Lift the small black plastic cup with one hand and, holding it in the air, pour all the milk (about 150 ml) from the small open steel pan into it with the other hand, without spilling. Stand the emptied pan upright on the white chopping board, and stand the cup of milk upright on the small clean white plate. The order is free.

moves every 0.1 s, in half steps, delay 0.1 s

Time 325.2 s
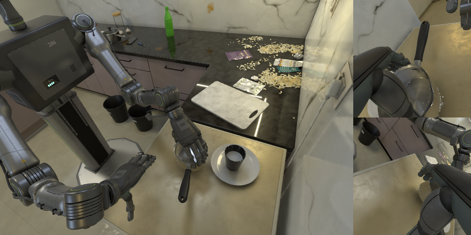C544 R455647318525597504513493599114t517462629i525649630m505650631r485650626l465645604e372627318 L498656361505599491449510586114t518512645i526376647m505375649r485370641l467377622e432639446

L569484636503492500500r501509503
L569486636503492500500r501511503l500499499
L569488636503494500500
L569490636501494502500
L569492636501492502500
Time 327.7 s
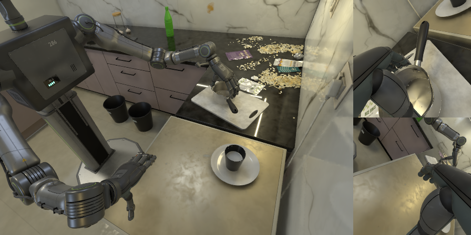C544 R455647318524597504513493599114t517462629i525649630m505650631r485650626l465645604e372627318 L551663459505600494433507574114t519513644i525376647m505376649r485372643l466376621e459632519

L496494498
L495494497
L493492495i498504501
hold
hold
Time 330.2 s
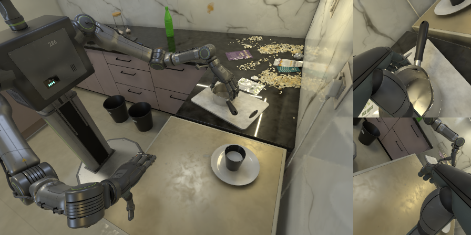C544 R455647318524597504513493599114t517462629i525649630m505650631r485650626l465645604e372627318 L551666458505600494433507574114t519514644i525375647m505375649r484371643l466376621e459633518

Lt499501500i500499500m500499500r500499499l500498499
Lt499501499i500498499m500499499r500499499l500498499
Lt497502498i500497498m500497498r500497498l500497498
Lt499507496i500492495m500491494r501493495l500492495
L497498500t500514493i500488493m500490493r501490493l500489492
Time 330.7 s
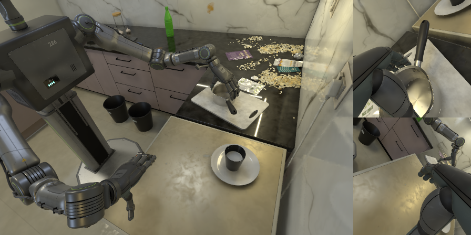C544 R455647318524597504513493599114t517462629i525649630m505650631r485650626l465645604e372627318 L551666458505600494433508574114t517519642i525370644m505371647r484367640l466371618e459633518

Lt501516493i500488492m500489492r501490492l500489491
Lt499515490i500488491m500490491r500490492
Lt500511491i500489491m500487490r500490492l498490490
Lt500505495
Lt503501498
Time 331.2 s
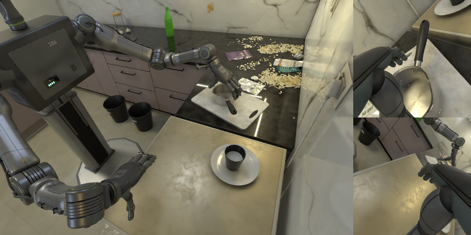C544 R455647318524597504513493599114t517462629i525649630m505650631r485650626l465645604e372627318 L551666458505600494433508574114t517538630i525352631m505352633r485351628l465356605e459633518

Lt501500499
hold
hold
hold
hold
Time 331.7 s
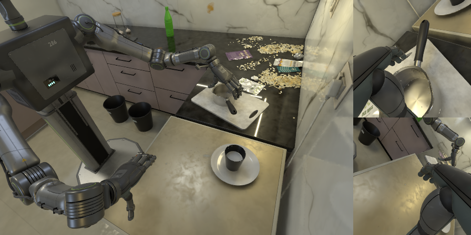C544 R455647318524597504513493599114t517462629i525649630m505650631r485650626l465645604e372627318 L551666458505600494433507574114t518539629i525351630m505351632r485350627l465354603e459633518

hold
hold
L496492501
L496484501
L496470501
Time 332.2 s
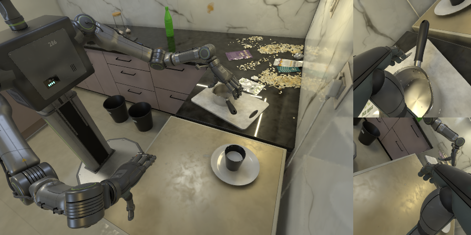C544 R455647318524597504513493599114t517462629i525649630m505650631r485650626l465645604e372627318 L551665458505600494433507574114t518539629i525351630m505351632r485350627l465354603e459633518

L497458500
L497440500
L496426501
L491410505
L481404508
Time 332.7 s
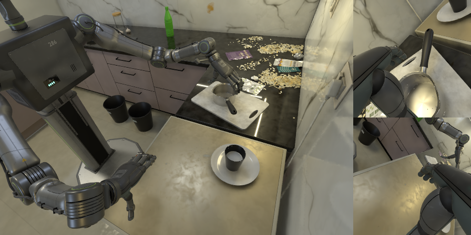C544 R455647318524597504513493599114t517462629i525649630m505650631r485650626l465645604e372627318 L550652459505600494433508574114t518539629i525351630m505351632r485350627l465354603e461629520

L474410512
L471424515
L474444512
L479462510
L487478506
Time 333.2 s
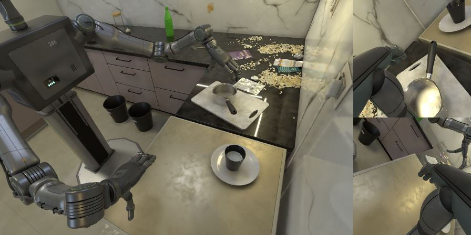C544 R455647318524597504513493599114t517462629i525649630m505650631r485650626l465645604e372627318 L546639461505600494433508574114t518539629i525351630m505351632r485350627l465354603e463625525

L493488504501500502500
L496494501
hold
hold
hold
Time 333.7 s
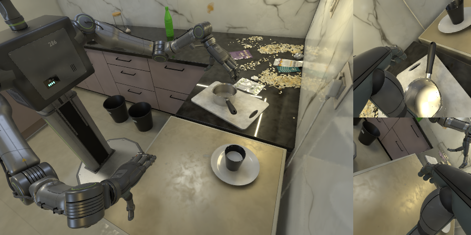C544 R455647318524597504513493599114t517462629i525649630m505650631r485650626l465645604e372627318 L545638461505600495433507574114t518538629i525351630m505351632r485350627l465354603e463624525

hold
hold
hold
hold
hold
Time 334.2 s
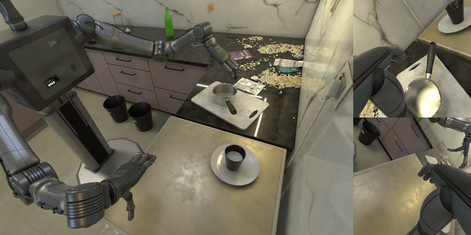C544 R455647318524597504513493599114t517462629i525649630m505650631r485650626l465645604e372627318 L545638461505600495433507574114t518538629i525351630m505351632r485350627l465354603e463624525

hold
hold
hold
hold
hold
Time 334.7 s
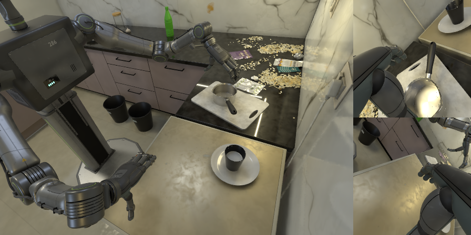C544 R455647318524597504513493599114t517462629i525649630m505650631r485650626l465645604e372627318 L545638461505600495433507574114t518539629i525351630m505351632r485350627l465354603e463624525

hold
hold
hold
hold
hold
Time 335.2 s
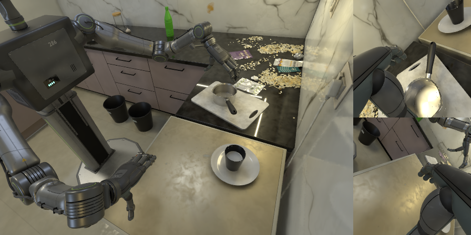C544 R455647318524597504513493599114t517462629i525649630m505650631r485650626l465645604e372627318 L545638461505600495433507574114t518538629i525351630m505351632r485350627l465354603e463624525

done
